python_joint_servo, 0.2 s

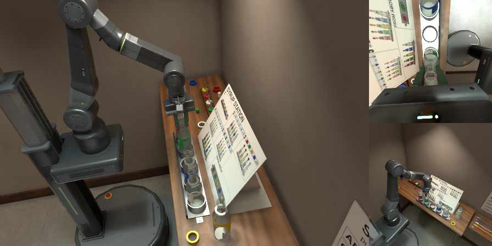R joints 9 25 98 0 57 78, 460 -129 179, 0 0 -100, -100 -5 0, 27. Torso joints 501. Base. Camera 425 -963 892, 4 76 -65, 98 -15 -11
arm.servo_j([0.155, 0.443, 1.704, 0.001, 0.994, 1.368])
arm.gripper.move(0.027)
torso.move(0.501)
base.move(0.000, 0.000, 0.000)

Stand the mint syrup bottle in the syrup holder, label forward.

arm.servo_j([0.155, 0.453, 1.711, 0.001, 0.977, 1.368])
arm.gripper.move(0.000)
